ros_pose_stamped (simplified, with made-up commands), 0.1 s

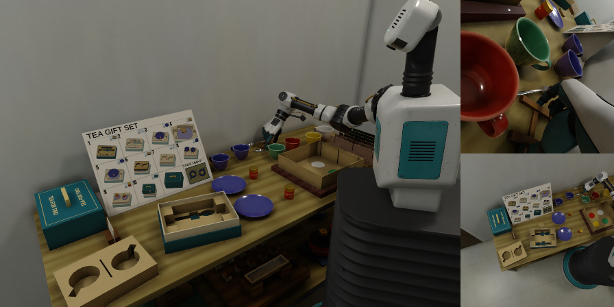R 477 -568 15, 23 -10 -97, 42 91 1, 44, tips 15 6 124, 15 85 126, 6 45 63, -10 43 56, -22 42 51. Base. Camera 251 887 673, 26 -86 -43, -96 -27 -3
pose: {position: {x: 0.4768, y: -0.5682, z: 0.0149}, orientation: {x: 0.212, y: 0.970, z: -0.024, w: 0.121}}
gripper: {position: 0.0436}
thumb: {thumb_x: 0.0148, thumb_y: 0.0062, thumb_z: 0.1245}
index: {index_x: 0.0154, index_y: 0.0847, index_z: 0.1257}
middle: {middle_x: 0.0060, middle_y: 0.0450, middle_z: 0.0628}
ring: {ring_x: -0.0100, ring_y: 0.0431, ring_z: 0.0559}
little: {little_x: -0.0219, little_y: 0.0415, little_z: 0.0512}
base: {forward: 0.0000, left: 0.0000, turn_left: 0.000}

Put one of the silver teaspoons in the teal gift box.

pose: {position: {x: 0.4673, y: -0.5663, z: 0.0146}, orientation: {x: 0.156, y: 0.980, z: -0.018, w: 0.120}}
gripper: {position: 0.0285}
thumb: {thumb_x: 0.0153, thumb_y: 0.0171, thumb_z: 0.1244}
index: {index_x: 0.0161, index_y: 0.0742, index_z: 0.1254}
middle: {middle_x: 0.0060, middle_y: 0.0450, middle_z: 0.0627}
ring: {ring_x: -0.0103, ring_y: 0.0425, ring_z: 0.0560}
little: {little_x: -0.0213, little_y: 0.0411, little_z: 0.0512}
